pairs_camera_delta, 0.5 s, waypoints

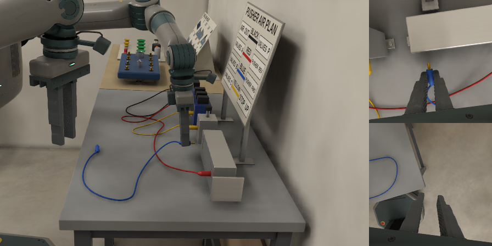R -245 24 883, -7 92 38, -35 33 -87, 28. L 2 53 1308, 4 92 39, 10 38 -92, 13. Base. Camera 604, 7 -92 -38

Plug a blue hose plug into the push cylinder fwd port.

R: position x=+0 y=+0 z=+0 | L: position x=+9 y=+4 z=+0 rotation rx=-0.1 ry=+1.0 rz=-0.1 grip=-13 | base forward=+0 left=+0 turn_left=+0.0
